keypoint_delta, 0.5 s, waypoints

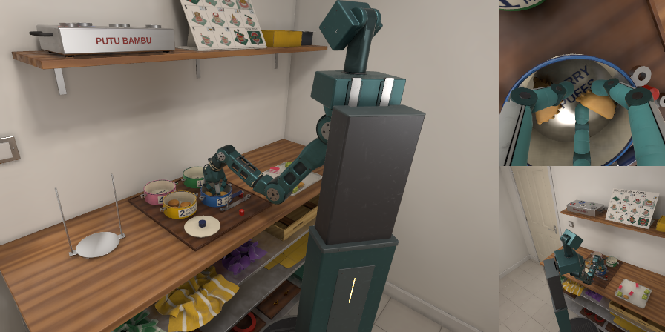R -122 719 1254, 10 96 24, 96 -3 -26, 27, tips 0 -20 153, 19 11 153, -19 11 153. Base. Camera 760, 2 42 91, 100 -4 0

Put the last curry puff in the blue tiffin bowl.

R523416510492501497500501495t500498500i499499499m501500499 B500500500
